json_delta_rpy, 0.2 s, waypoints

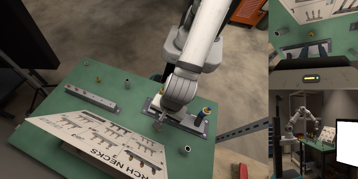R 586 -12 119, -2 0 -100, -13 -99 0, 35. Base. Camera 795 -57 609, -50 -19 -84, -38 93 1

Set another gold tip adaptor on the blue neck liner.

{"arm": {"position": {"x": 17.0, "y": 5.5, "z": -34.6}, "rotation": {"roll": -0.3, "pitch": -0.4, "yaw": 6.1}}}
